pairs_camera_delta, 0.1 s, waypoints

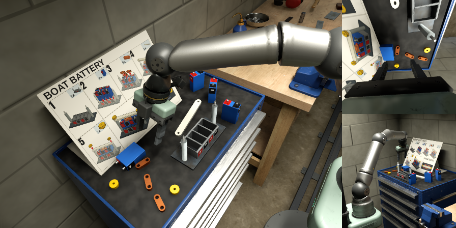R -63 55 656, -19 81 55, 75 48 -45, 63. Camera 1603, -7 -69 -72

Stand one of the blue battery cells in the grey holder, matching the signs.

position x=-53 y=+33 z=+45 rotation rx=-2.9 ry=+1.2 rz=-0.6
